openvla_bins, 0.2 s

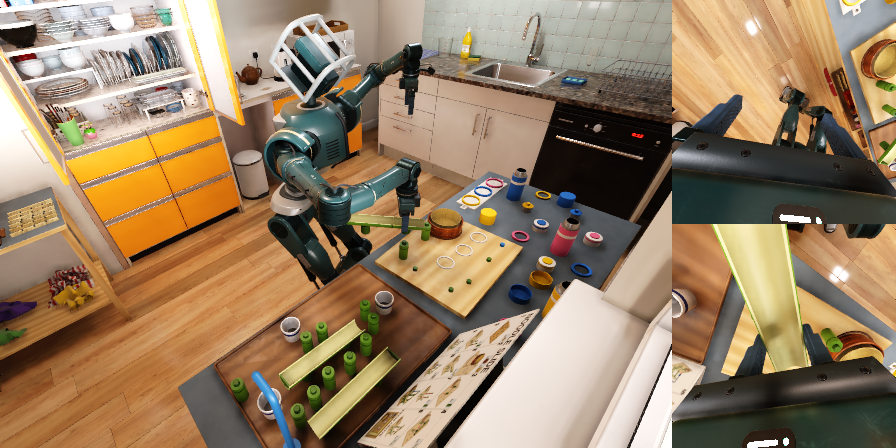R 233 -3 1152, 6 78 62, 8 -62 78, 49. L 308 -496 1422, 7 79 61, -5 62 -79, 110. Base. Camera 896, -6 -78 -62

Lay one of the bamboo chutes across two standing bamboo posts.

142 119 135 126 104 109 100 128 128 128 128 128 128 255 128 128 128
